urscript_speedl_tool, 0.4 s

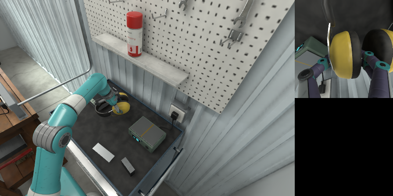R -111 645 540, 36 92 17, -27 -7 96, 45, tips 0 -30 122, 10 30 123, -10 30 123. Camera 770, 4 72 69, 100 -6 0

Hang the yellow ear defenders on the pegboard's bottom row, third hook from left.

speedl(in_tool([-0.034, 0.007, -0.081, 0.00, 0.00, 0.00]), a=5)
rq_move(182)
set_thumb([0.000, 0.000, 0.000])
set_index([0.000, 0.000, 0.000])
set_middle([0.000, 0.000, 0.000])
